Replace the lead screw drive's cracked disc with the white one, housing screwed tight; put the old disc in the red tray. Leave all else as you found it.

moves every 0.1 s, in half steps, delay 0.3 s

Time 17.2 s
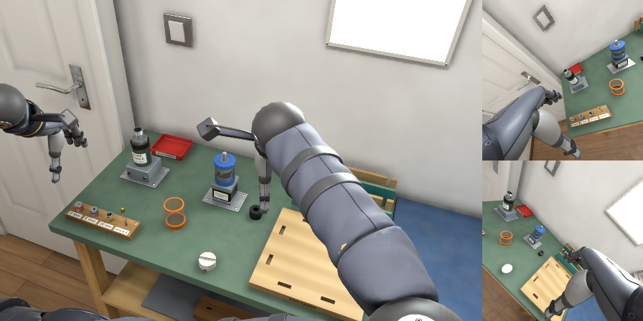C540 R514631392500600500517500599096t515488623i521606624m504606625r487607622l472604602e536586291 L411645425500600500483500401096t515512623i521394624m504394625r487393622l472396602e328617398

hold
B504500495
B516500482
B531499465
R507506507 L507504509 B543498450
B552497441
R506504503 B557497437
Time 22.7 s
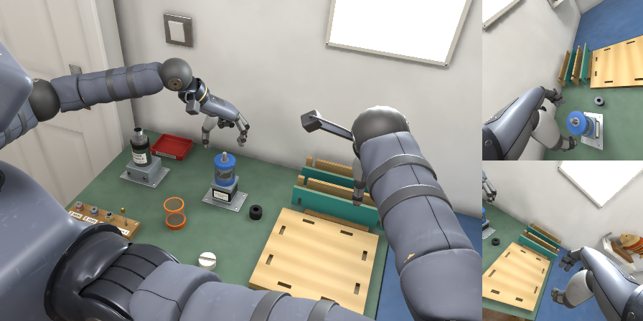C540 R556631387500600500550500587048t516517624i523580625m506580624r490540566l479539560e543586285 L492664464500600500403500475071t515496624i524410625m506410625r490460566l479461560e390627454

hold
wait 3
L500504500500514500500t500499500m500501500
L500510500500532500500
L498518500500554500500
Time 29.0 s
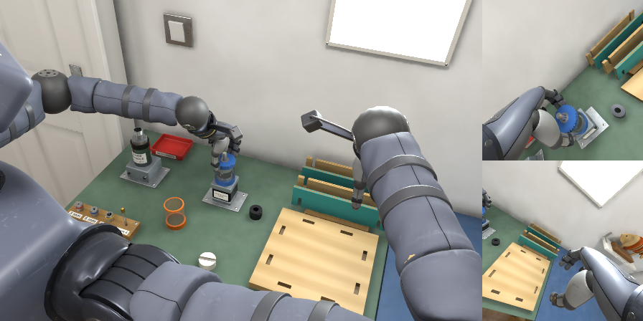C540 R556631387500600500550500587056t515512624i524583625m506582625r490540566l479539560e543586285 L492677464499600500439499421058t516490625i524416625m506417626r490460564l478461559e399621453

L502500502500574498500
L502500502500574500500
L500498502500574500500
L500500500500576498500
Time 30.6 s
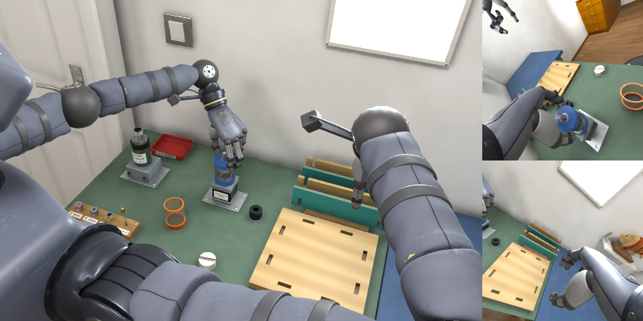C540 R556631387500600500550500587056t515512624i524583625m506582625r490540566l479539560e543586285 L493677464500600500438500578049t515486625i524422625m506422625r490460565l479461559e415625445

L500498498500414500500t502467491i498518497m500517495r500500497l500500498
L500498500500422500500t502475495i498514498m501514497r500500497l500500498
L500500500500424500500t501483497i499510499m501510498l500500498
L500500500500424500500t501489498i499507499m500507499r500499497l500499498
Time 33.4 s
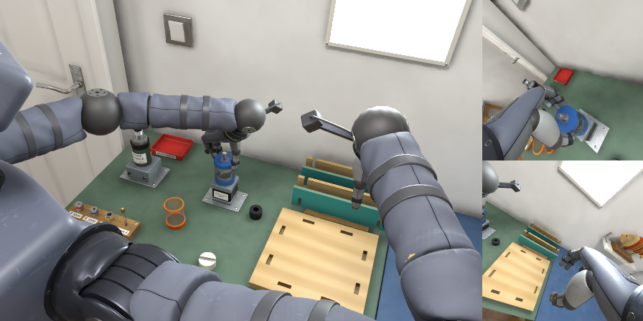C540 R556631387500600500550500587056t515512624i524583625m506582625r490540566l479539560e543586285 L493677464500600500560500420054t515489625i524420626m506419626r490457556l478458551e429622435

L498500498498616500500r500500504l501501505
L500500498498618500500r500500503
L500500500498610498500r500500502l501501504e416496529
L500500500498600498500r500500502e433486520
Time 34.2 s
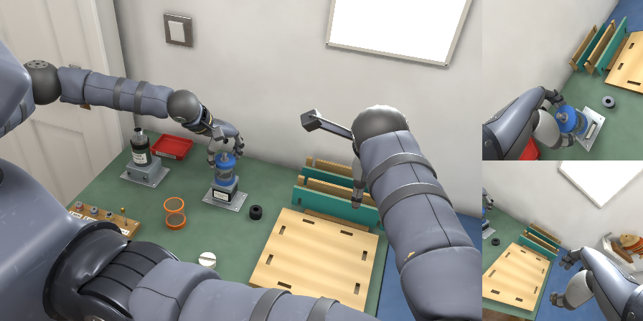C540 R556631387500600500550500587056t515512624i524583625m506582625r490540566l479539560e543586285 L492677464499600500413499450058t515490625i524417626m506416626r490459565l479461559e392617455

L500498502500572500500
L500500500500574500500
L502500500500574500500e537542483
L500500500500578500500e556544475
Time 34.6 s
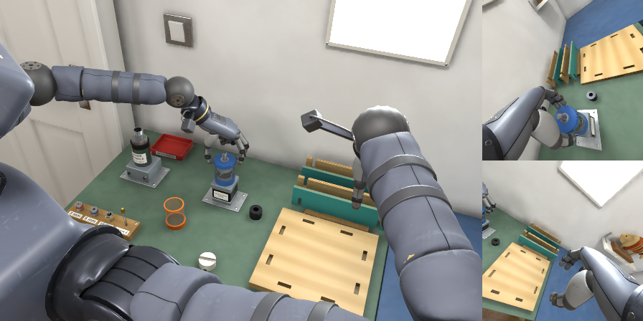C540 R556631388500600500550500587056t515512624i524583625m506582625r490540566l479539560e543587285 L493677464500600500400500496058t515490625i524417626m506416626r490460566l479461559e390618456

L500502500500584500500
L500502500500584500500t500496500i500504500m500505500
L500498498500564500500t500495500i500505500
L500498498502538500500i500505500m500506500
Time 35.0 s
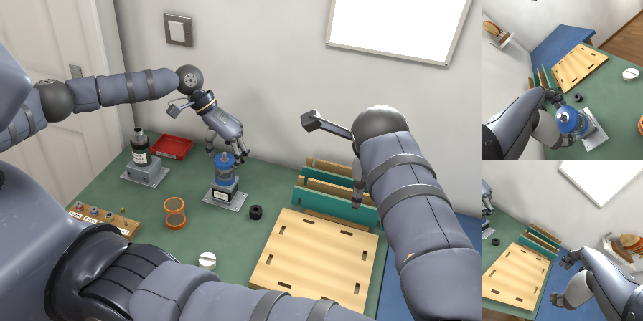C540 R556631387500600500550500587056t515512624i524583625m506582625r490540566l479539560e543586285 L492677464500600500414500551058t515490625i524417626m506416626r490460566l479461560e398626452

L498500500502516500500t500500499i499500500m500501500
L498500502502502500500t501487498i499505499m500506498r500500499l500500499
L498500502500484500500t502469494i499514498m500514496r500500497l500500498
L500500502500462500500t504455486i498522495m500522492l501500497
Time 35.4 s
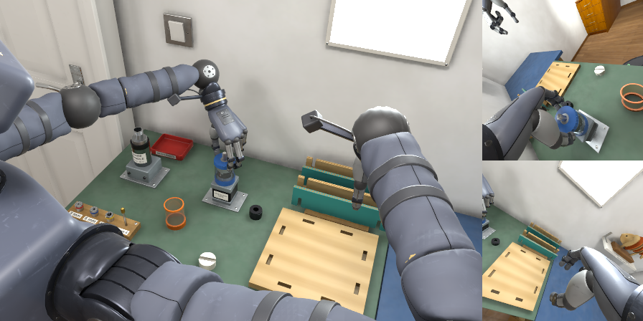C540 R556631387500600500550500587056t515512624i524583625m506582625r490540566l479539560e543586286 L493677464500600500441500581051t515488625i524422626m506422626r490460566l479461560e415625445

L500500500500436502500t504457486r500500497e417510535
L498500500500416500500t504459487i498522495m500522493r500500497l501499497
L498500500500412498500t503465490i498518496m500518495
L498500500500416498500t503472493i498515497m500515496r500500497l500499498
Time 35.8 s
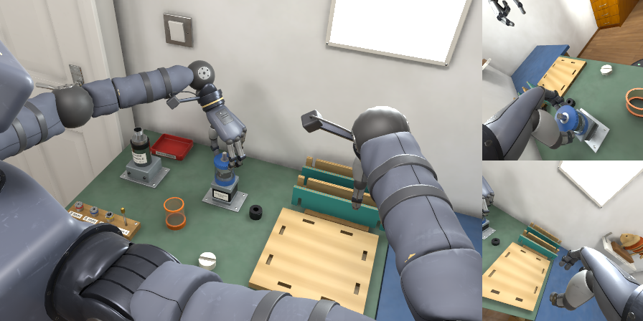C540 R556631387500600500550500587056t515512624i524583625m506582625r490540566l479539560e543586286 L493677464499600500422499562046t515484624i524423625m506423625r490460563l479461557e405627450

L500500500500420500500t503480496i498511498m499511497r500499497l500500498
L500500500500422500500t503488498i499507499m499508498l500500498
L498500500500424500500t503490499i499505500m500506499r500499498l500499498
L498500500500424500500t503492500i499505500r500499498
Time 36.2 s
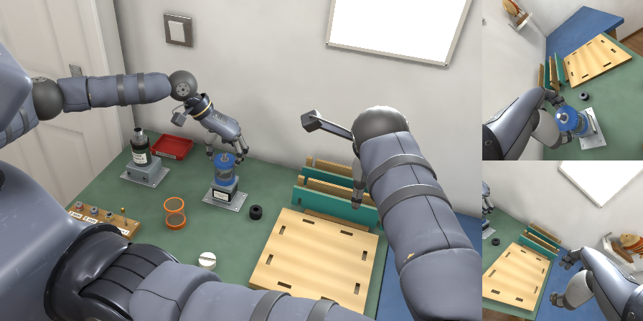C540 R556631387500600500550500587056t515512624i524583625m506582625r490540566l479539560e543586285 L493677464500600500401500511047t514484624i524423625m507422625r490460560l479460554e392626454

L500500500500418500500t502488499i499507499m500508499r500499499
L500500498500408500500t502481497i499511498m500511497r500499499l500499500
L500500498500398502500t503475495i498514498m500514497l500499499
L500500500500388502500m500514496r499499499
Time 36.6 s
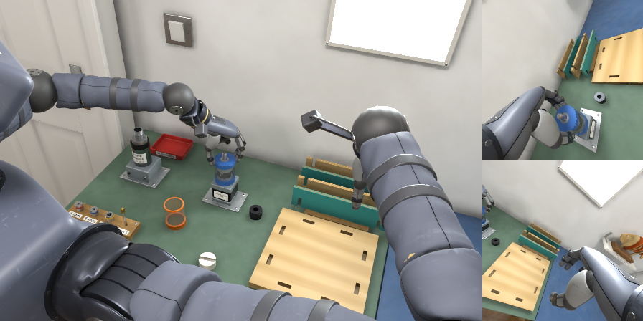C540 R556631388500600500550500587056t515512624i524583625m506582625r490540566l479539560e543586285 L493677464500600500411500455048t515485624i524422626m506422625r490459557l478459552e390622455

L500500500500382502500e593504464
L500500498500380502500t503476496i499512498m500512497
L500500498500380502500t503478496i499511498e605504441
L500500498500388502500t502479496m500511497e601494435
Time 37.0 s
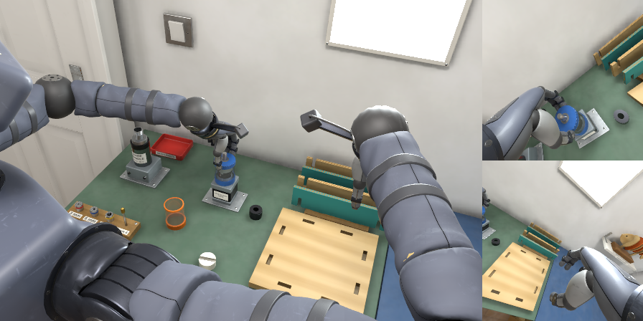C540 R556631388500600500550500587056t515512624i524583625m506582625r490540566l479539560e543586286 L493677464501600499479500402047t515485624i524423626m506423625r490457556l478458551e406624450

L500500498500396502500t502482497i499509499m500509498e596482431
L500500498500426502500t502491499i499504499m500505499
L500500498500466502500t501500500i500499500m500500501
L500500498498496502500t501502500i500499500m500499500
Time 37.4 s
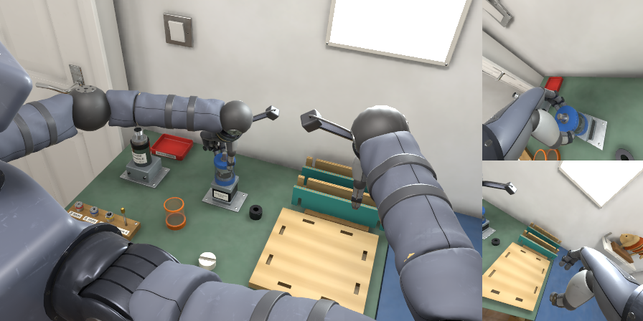C540 R556631387500600500550500587056t515512624i524583625m506582625r490540566l479539560e543586286 L493677464501600500558500419047t514486624i524423625m506423625r489457556l478458551e427622437

L500500498498512500500t501503500i500498500m500498499
L500500500498538500500t501504500i500497500m500497499
L500500500500574500500i500495500m500495500r500501502l500501502
L500500500500596500500r500501504l501502503e417482563
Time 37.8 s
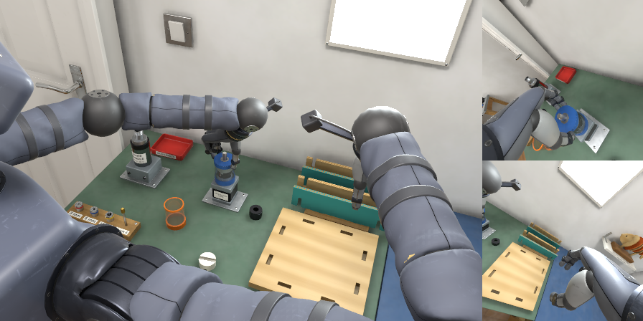C540 R556631387500600500550500587056t515512624i524583625m506582625r490540566l479539560e543586286 L493677464500600500567500426051t515487624i524421626m506421626r489457556l478458551e431622434

L496500500500604500500t499500500i500498500m500498500r501503505l501502506
L496500500498606500500t500499500r500501506
L498500498498606500500
L500500498500606500500r500499503l500500502e419492533
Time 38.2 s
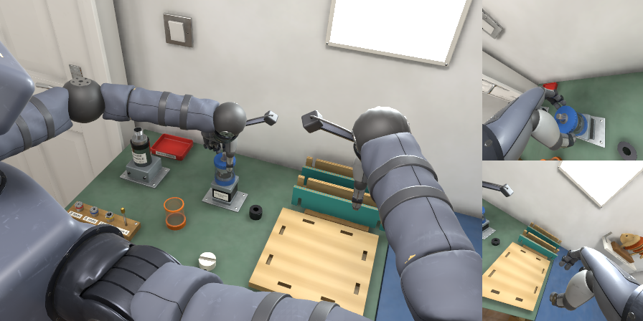C540 R556631387500600500550500587056t515512624i524583625m506582625r490540566l479539560e543587285 L493677464500600500516500401059t515491624i524416626m506416625r490459559l478460553e419621444

L502500500500606500500r500500502l500500502
L500498500498600498500r500500502e437492518
L500500500498586498500e459486512
L500500502500578498500
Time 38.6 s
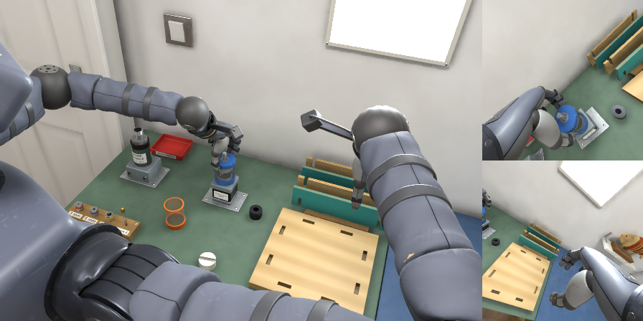C540 R556631388500600500550500587056t515512624i524583625m506582625r490540566l479539560e543586285 L493677464499600500440500420059t515490624i524416626m506416625r490459564l478461558e400618453

L502500502500574500500
L502498504498572500500
L500498502498572498500
L500500500500574498500
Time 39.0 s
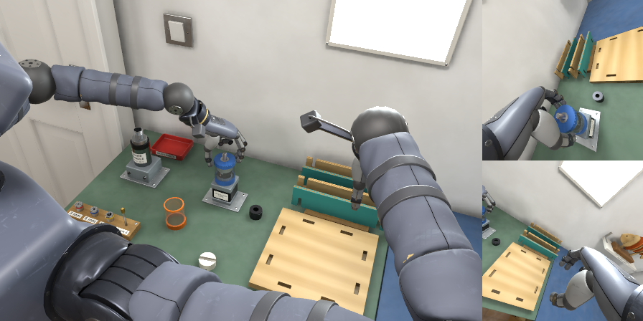C540 R556631387500600500550500587056t515512624i524583625m506582625r490540566l479539560e543586285 L492677464500600501404500473059t515490624i524416626m506416625r490460566l478461559e390617456

L500500500502580500500e547542482
L500500498500582500500
L500502498500578500500
L502500500502576500500
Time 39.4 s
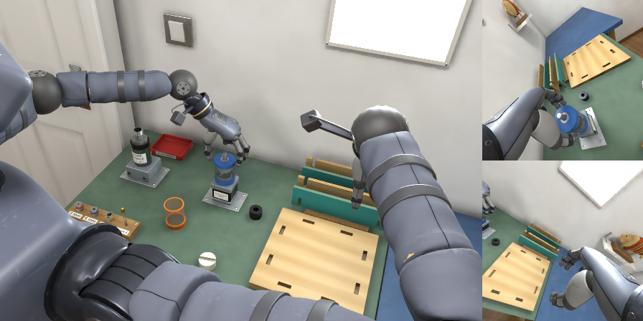C540 R556631388500600500550500587056t515512624i524583625m506582625r490540566l479539560e543586285 L493676464500600500406500534059t515490624i524416626m506416625r490460566l478461559e396625453

L500500500502566500500
L498498500500536500500
hold
hold
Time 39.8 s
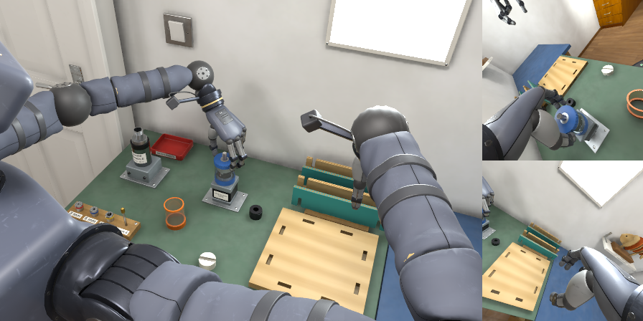C540 R556631388500600500550500587056t515512624i524583625m506582625r490540566l479539560e543586286 L493677464500600500434500575059t515490624i524416626m506416625r490460566l478461559e409626448

hold
hold
L502500500t500498500i500502500m500502500
Lt500495500i500505500m500505500
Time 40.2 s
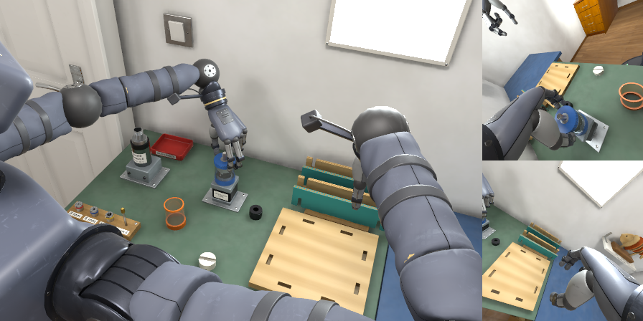C540 R556631388500600500550500587056t515512624i524583625m506582625r490540566l479539560e543586285 L492676464500600500442500581059t515490624i524416626m506416625r490460566l478461559e416625445

hold
L498500500500496500500t500496500i500505500m501505500
L498500500500482500500t500493499
L500500500500464500500t502475495i499512498m500511497r500500498l501500498
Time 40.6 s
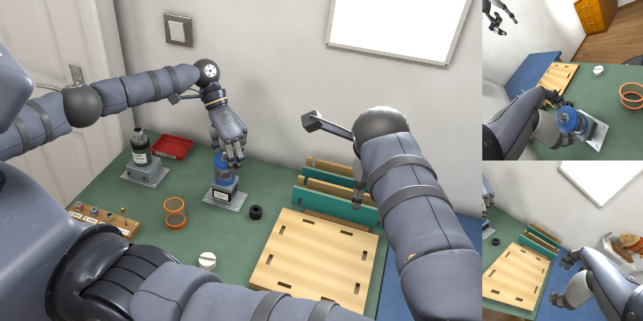C540 R556631387500600500550500587056t515512624i524583625m506582625r490540566l479539560e543586285 L493677464500600500442500581053t515487624i524420626m506419625r490460566l478461559e416625445

L498500500500438500500t504459488i498520496m499519494r500500497
L498500500500416500500t505456485i497522495m499521493l501500497
L498500500500410500500t505458486i497522495m499522493r500500497e414494530
L500500500500416498500t505464489i497520496m500519495r500500497l501500498
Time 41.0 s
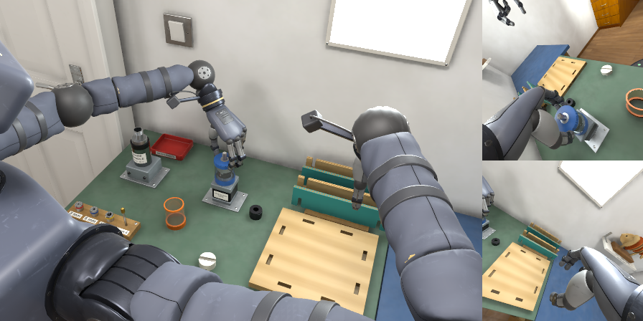C540 R556631387500600500550500587056t515512624i524583625m506582625r490540566l479539560e543586285 L493677464499600500427500568048t514485624i524422625m506422625r490460565l479461558e410626448

L500500498500422498500t505470492i498517497m500516496l500500498
L500500500500424500500t504478495i499512498m500512497r500500497l500500498e475482508
L500500500500422500500t503486498i499509499m500508498l500499498
L500500498500422500500t503490499i499507499m500506499r500499497l500499498
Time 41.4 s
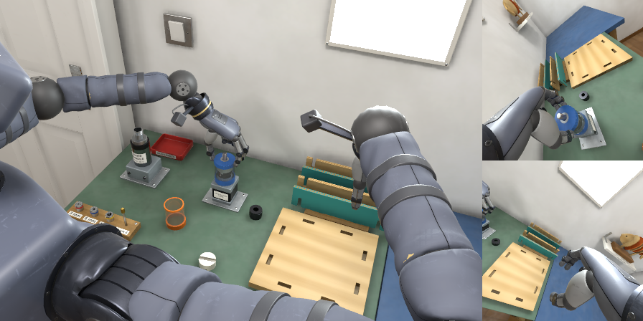C540 R556631387500600500550500587056t515512624i524583625m506582625r490540566l479539560e543586285 L493677464500600500401500511046t514483624i524422625m506422625r490460561l479460555e392626454

L500500498500418500500t502492499i499505499m500505499l500499498
L500500498500408500500t502490499i499506499m500506499
L500500500500398500500t503484498i499509499m500509498r500498499l500499499
L500500500500390502500t504474495i498514498m500513497e582506473
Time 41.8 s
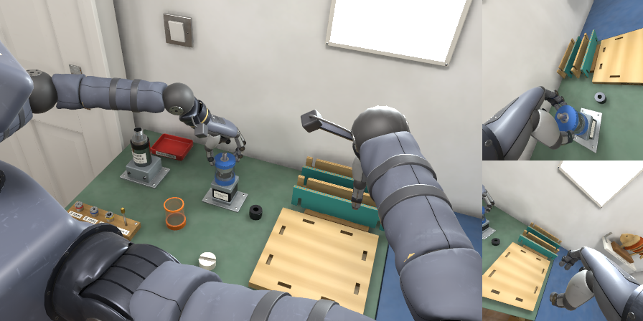C540 R556631388500600500550500587056t515512624i524583625m506582625r490540566l479539560e543586285 L493677464500600500415500448048t515485624i524422625m506421625r490459558l478459552e391622455

L500500500500384502500t504468492i498517497m500516496
L502500500500380500500e606508451
L502500498500380502500t503470493i498515497m500514496r499500499e607500440
L500500498500388502500t504472494i498514498m500513497e603486437
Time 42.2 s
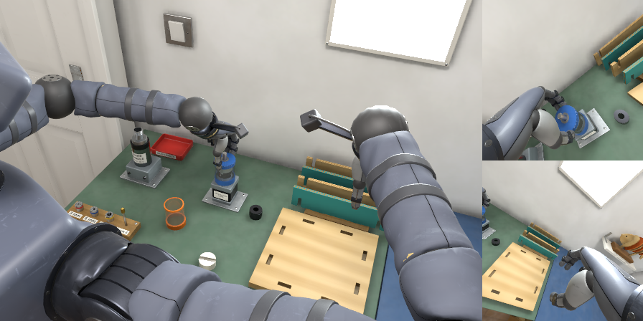C540 R556631388500600500550500587056t515512624i524583625m506582625r490540566l479539560e543586286 L493676464500600500468500405047t515485624i524423625m506423625r490457557l478458551e401624452

L500500498500396502500t504476495i499511498m500511497e594482431
L500500498498424502500t502488499i499505500m500505499
L500498498498466502500t501500500i501500500m500501500r501500500
L500500500498498500500t500502500i500499500m500499500
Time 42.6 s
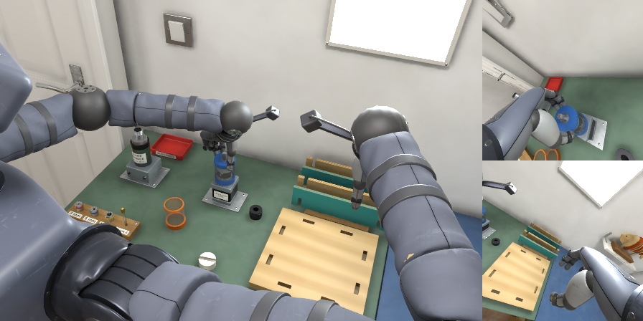C540 R556631387500600500550500587056t515512624i524583625m506582625r490540566l479539560e543586286 L493676464501600500550500413047t514485624i524423625m506423625r490457556l478458551e422623441

L500500500500512500500t500503500i500498500m500498500
L500500498500538500500t501503500i500497500m500497500
L500500498500574500500t501504500i500496500m500495500r500501502l500501502
L498500500498598500500t501503500i499497500m501497500r500502506l501502503e415484566
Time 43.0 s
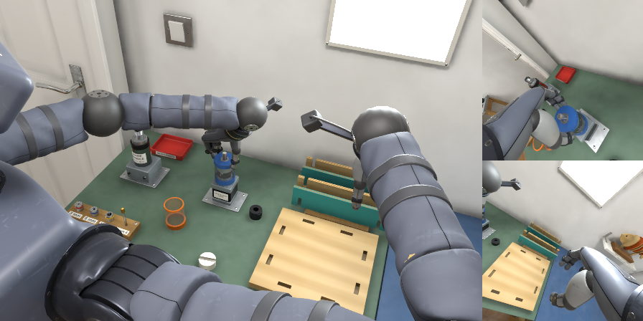C540 R556631388500600500550500587056t515512624i524583625m506582625r490540566l479539560e543586286 L493676464500600500567500426051t514487624i524421626m505421626r490457556l478458551e430622434

L496500502498610502500t501501500l501502505
L498500500500616500500l500501504
L500500498500618500500t500499500r499500502l500500503e404490545
L500500498498614500500r499500502l500500503
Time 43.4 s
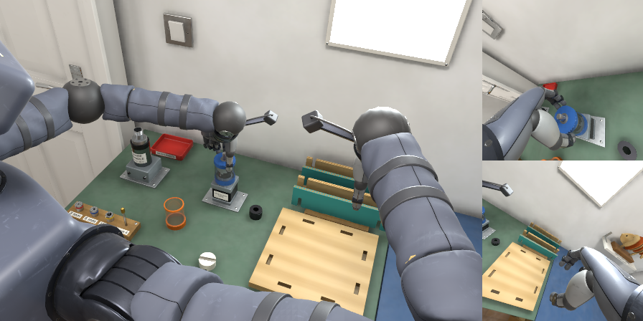C540 R556631387500600500550500587056t515512624i524583625m506582625r490540566l479539560e543586285 L493676464500600500515500401059t515491624i524417626m506416626r491459560l479460554e418621444

L500498500498604498500r500500502e426488525
L500500500498596498500r500500502e447482517
L500498502500586498500r500500502
L500498502500576498500
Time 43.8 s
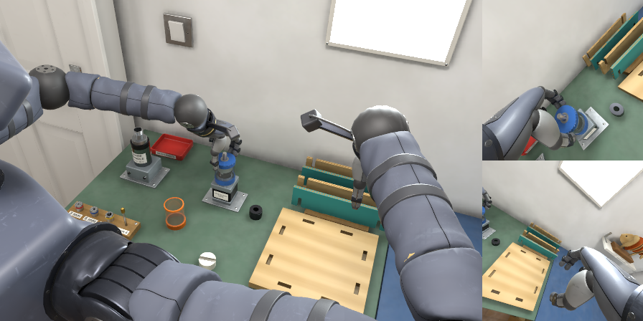C540 R556631387500600500550500587056t515512624i524583625m506582625r490540566l479539560e543586285 L493677464499600500428499431058t515490624i523416626m506416626r490460564l478461559e395618455

L500498502498572498500
L502500502498572500500
L502500502500574500500
L500500498500574500500
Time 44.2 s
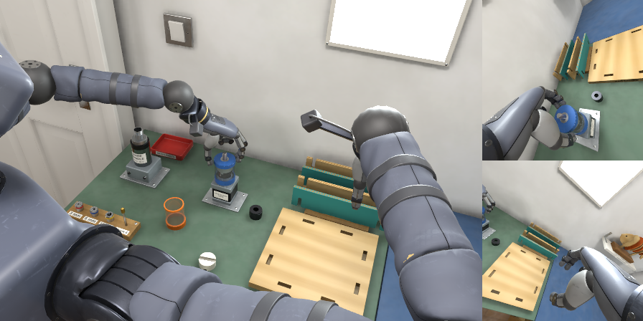C540 R556631387500600500550500587056t515512624i524583625m506582625r490540566l479539560e543586285 L492676464500600500403500477058t515490624i523416626m506416626r490460566l478461559e390617456

L500500500500576500500e548536480
L500500500500582500500
L500502500500586500500t500499500m500501500
L500500498502572498500t500495500i500504500m500505500
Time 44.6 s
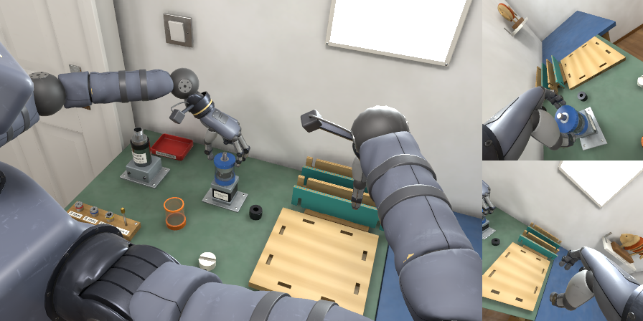C540 R556631388500600500550500587056t515512624i524583625m506582625r490540566l479539560e543586285 L493676464499600500405500532058t515490624i523416626m506416626r490460566l478461559e394623454

L500498498502548498500
L498498500500526500500t500495500i500504500m500505500
Lt500501500i500505500m500504500
L500500502502490502500t500490499i500505499m500505499
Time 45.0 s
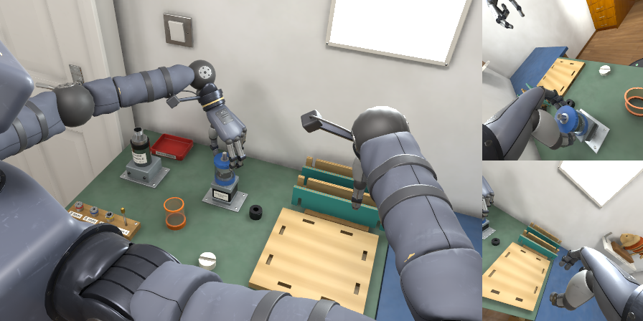C540 R556631387500600500550500587056t515512624i524583625m506582625r490540566l479539560e543586285 L493677464500600500436500577054t515488624i523418626m506419626r490460566l478461559e410626448

L500500502502470502500t502472494i499512498m500513496r500500497l501500498
L498500502500446500500t504456486i498520496m499520493
L498500502500422500500t504456485i498520496m499521493r500500497l501500497
L498500502500412500500t503458486i498521495r500500497
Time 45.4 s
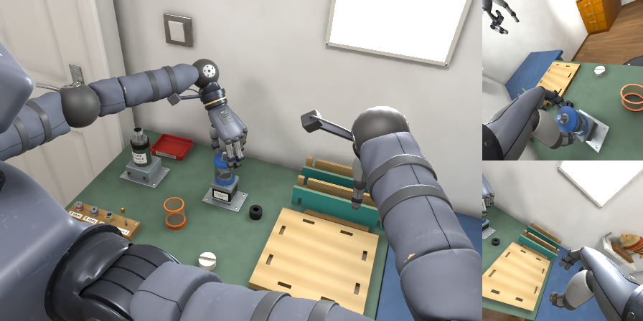C540 R556631387500600500550500587056t515512624i524583625m506582625r490540566l479539560e543586285 L493676464500600500437500578049t515486624i524422625m507422625r490460566l478461559e414625446

L500500500500414498500t502464489i498519496m500519494l501500498e426486525
L500500500500420498500t501472493i498515497m500515496r500500497l500500498
L500500500500422500500t500480496i499510498m500511497l500500498e469480511
L500500500500422500500t500487498i499507499m500508498r500499497l500500498
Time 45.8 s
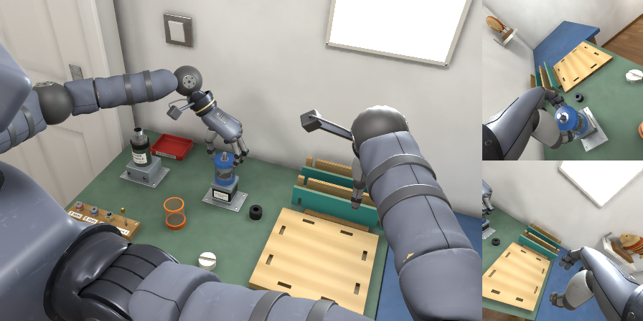C540 R556631387500600500550500587056t515512624i524583625m506582625r490540566l479539560e543586285 L493676464500600500405500532046t516484624i524422625m506422625r490460562l479461556e397628452

L498500500500422500500t500490499i499505500m500506499r500499497l500499498
L498500500500422500500t501492499i499505500m500506499l500499498
L498500500500412500500t501488498i499507499m500508498r500499499
L498500500500402500500t502480496i499511498m500512497r500498499l500499499
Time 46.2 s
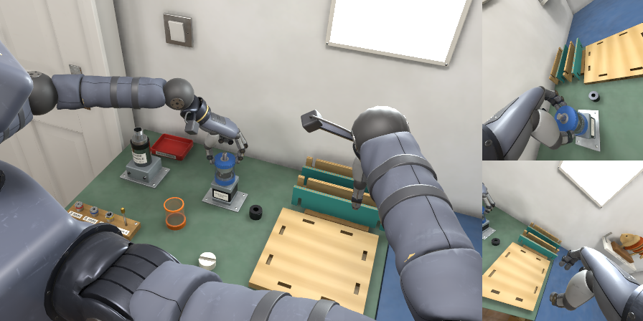C540 R556631387500600500550500587056t515512624i524583625m506582625r490540566l479539560e543586285 L493676464500600500406500467048t515485624i524421625m507421625r490459558l479460553e389623455

L500500500500392500500t503470493i498516497m499517495
L500500500500384500500t503467492i498518497m499518495e588504468
L500500500500380502500
L498500500498380502500t502469492i498516497
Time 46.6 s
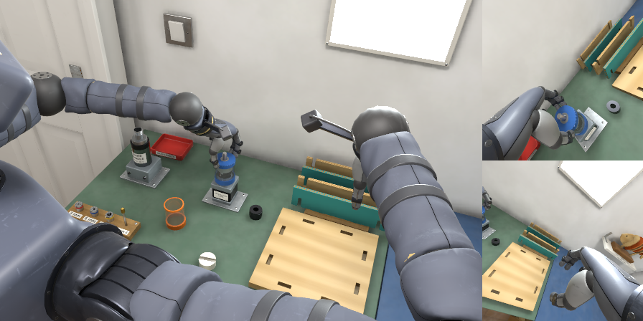C540 R556631388500600500550500587056t515512624i524583625m506582625r490540566l479539560e543586285 L493676464500600500441500419048t515484624i524422625m507422625r490458557l478459551e395623454

L498500498498386502500t502471493i498514498m500515496e601492439
L498500498500394502500t501475495i499512498m500513497e597476435
L498500498502412502500t501479496i499510498m500511497
L498500498500450500500t500481497i499509499m500510498
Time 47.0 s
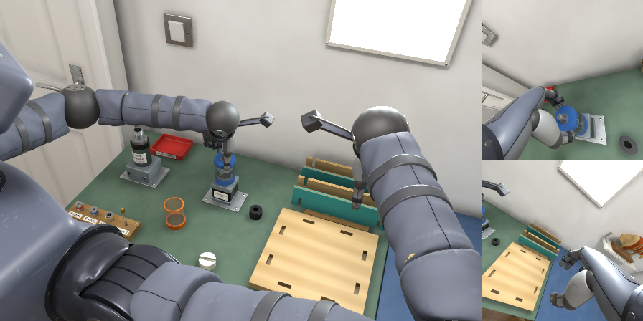C540 R556631388500600500550500587056t515512624i524583625m506582625r490540566l479539560e543586286 L493676464500600499535499406047t516485624i524422625m506423625r490457556l478459551e420624442

Lt500483497i499508499m500509498
L498500498
Lt501482497i499509499m500510498
Lt500487498i499506499m500507498
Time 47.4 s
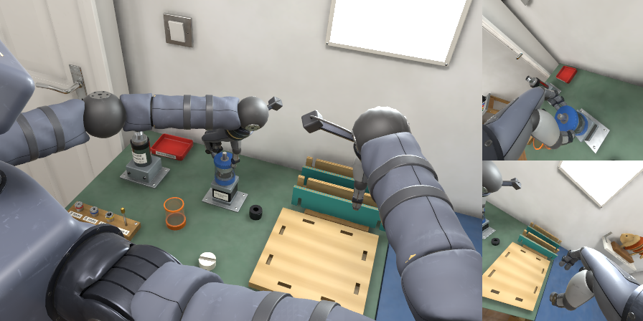C540 R557631387500600500550500587056t515512624i524583625m506582625r490540566l479539560e543586286 L493676464500600500570500429048t516485624i524422625m506422625r490457556l478459551e431623434

L500500498t500497500i500501500m500502500
L500500498500504500500t500501500i500499500m500499500
L500500500500510500500t500502500i500498500m500498500
L500500500500526500500t499504500i500497500m500497500
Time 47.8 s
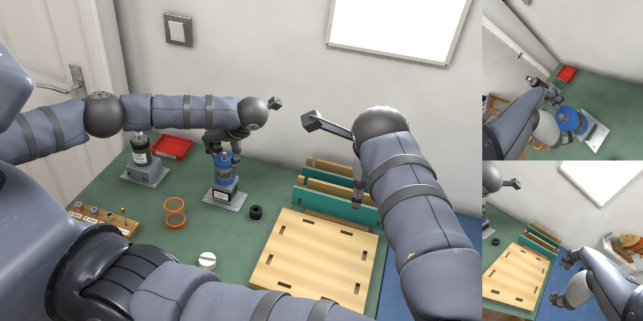C540 R556631388500600500550500587056t515512624i524583625m506582625r490540566l479539560e543586286 L493676464500600500570500428048t516485624i524421625m507422625r490457556l478459551e431623433

L500500500500560500500t499505500i500496500m500496500r500500501l500500501
L498500502500590500500t499503500r500501502e423488563
L496500502500606500500i499499500r500502506l501502505
L498498500498614500500r500501504l500501503e403484559
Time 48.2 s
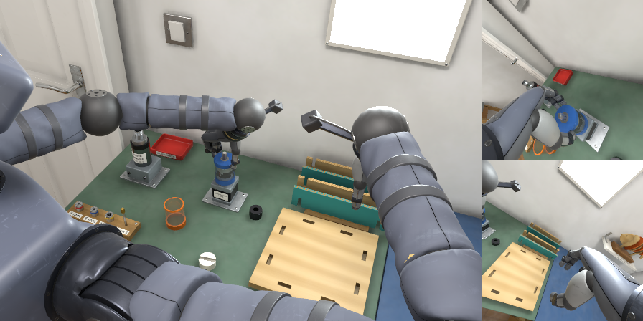C540 R556631387500600500550500587056t515512624i524583625m506582625r490540566l479539560e543586285 L493676464500600500558500418055t516488624i524418625m507419626r490457556l478459551e429623435

L500500498498618500500t500499500
L500498500500618498500r500500502l501501503e405490540
L500498500500608498500
L500498500498600498500l501501503e439482519
